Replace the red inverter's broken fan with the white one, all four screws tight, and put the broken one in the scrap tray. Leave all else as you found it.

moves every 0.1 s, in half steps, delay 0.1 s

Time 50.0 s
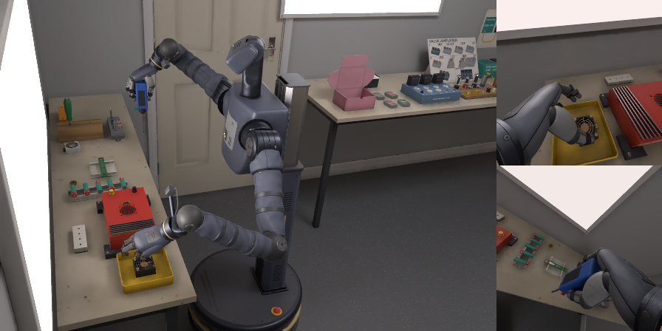C531 R411682672495600501402495480036t516517624i521567626m504567626r488555620l472560609e437663753 L438734520474585546587500550079t515501625i524406625m506406626r490460566l478461559e537738528

L471460541494466494500
L465474547494468492500
L462486555496468494500
L456494561496466494500
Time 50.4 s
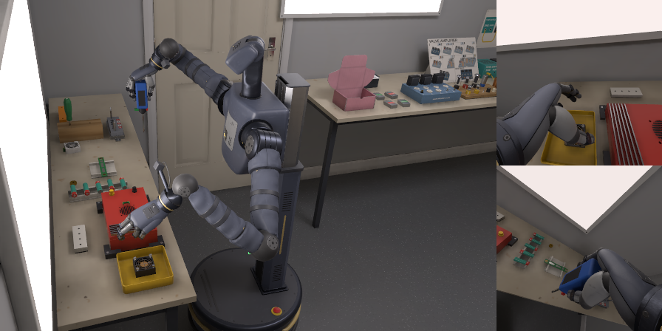C531 R411682672495600501402495480036t516517624i521567626m504567626r488555620l472560609e437663753 L432725528467588534571500570079t515501625i524406625m506406626r490459566l479460559e528734524

L454500565496466494500
L454500565496466494500
L454500563496466492500
L452498563496468492500e393484533
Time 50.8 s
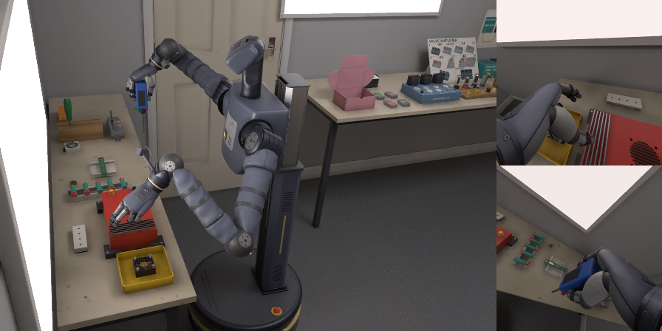C531 R411682672495600501402495480036t516517624i521567626m504567626r488555620l472560609e437663753 L422724542464591521550500586079t515501625i524406625m506406626r490459566l479460559e508734527

L458496559498474494500e422434490
L465498549498478494500e447386455
L475504535500478494500e455380461
L485514522500480496500e467418481
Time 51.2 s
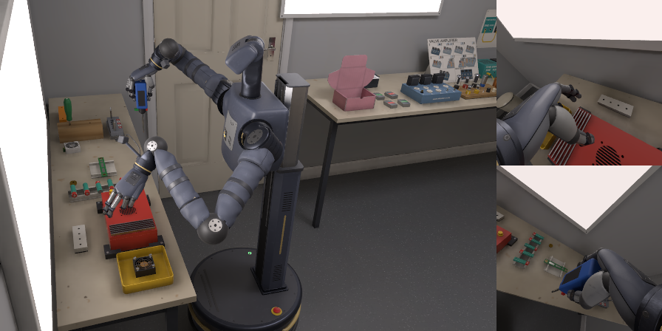C531 R411682673495600501402495480036t516517624i521567626m504567626r488555620l472560609e437663753 L412724554465593511531501595079t515501625i524406625m506406626r490460566l479460559e489720527

L490518512500486496500e480456495
L496512506e492482498
Le500496498
hold
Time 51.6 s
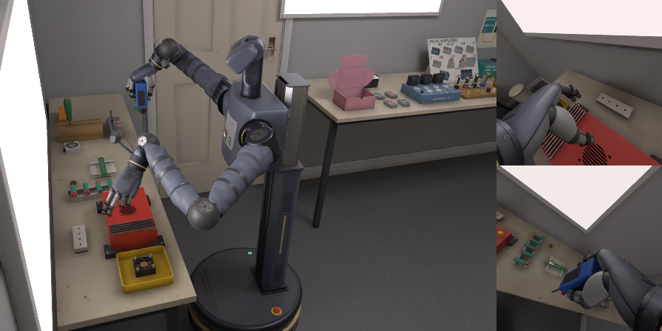C531 R411682673495600501402495480036t516517624i521567626m504567626r488555620l472560609e437663753 L410727558466594506520501598079t515501625i524406625m506406626r490460566l479460559e484708525

hold
B500500499
B500500493
B500500483
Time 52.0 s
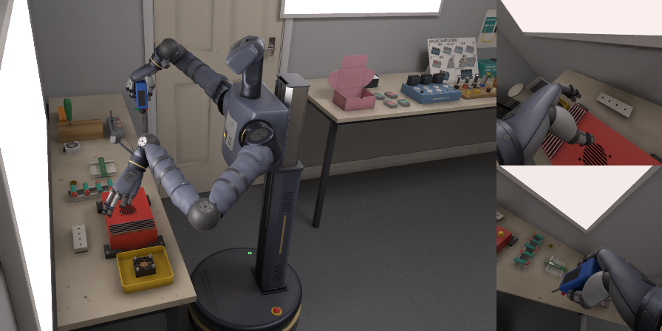C531 R411682673495600501402495480036t516517624i521567626m504567626r488555620l472560609e437663753 L410727558466594507520500598079t515501625i524406625m506406626r490460566l479460559e484708525

B500500472
R500498504500502500500 L500498504 B500500463
B500500454
B500500446
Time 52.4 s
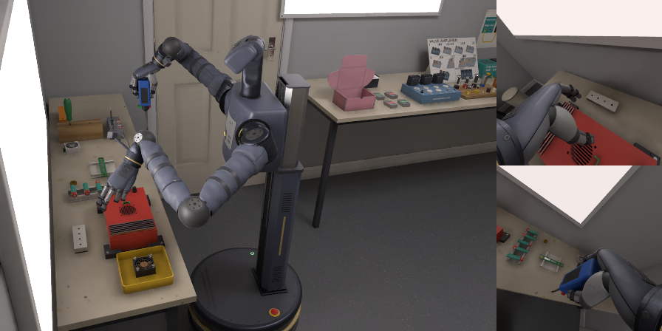C531 R413682681495600501401495488036t516517624i521567626m504567626r488555620l472560609e445663760 L403727567467594510528500596079t515501625i524406625m506406626r490460566l479460559e475708528

L500500502 B500500439
R502496502 B500500433
L500498502 B500500428
R502498502 B500500425
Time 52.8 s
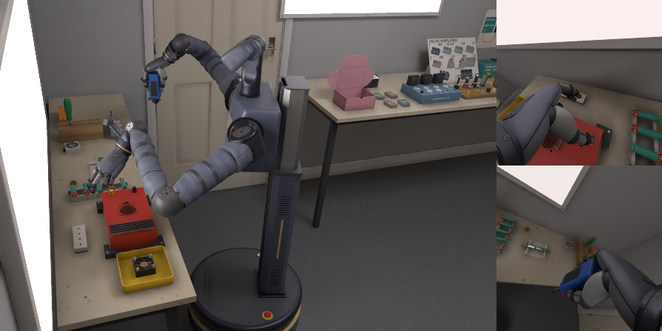C531 R421682702495600502400495507036t516517624i521567626m504567626r488555620l472560609e467663773 L390727592469594515545500589079t515501625i524406625m506406626r490460566l479460559e453708541

B500500423
B500500422
B500500422
B500500424
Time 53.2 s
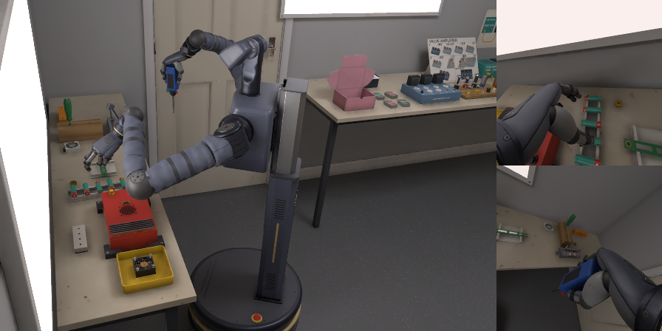C531 R437682726496600503405495530036t516517624i521567626m504567626r488555620l472560609e498663784 L380727626474594522565500576079t515501625i524406625m506406626r490460566l479460559e429708562

B500500428
B500500432
L500500498 B500500438
B500500445
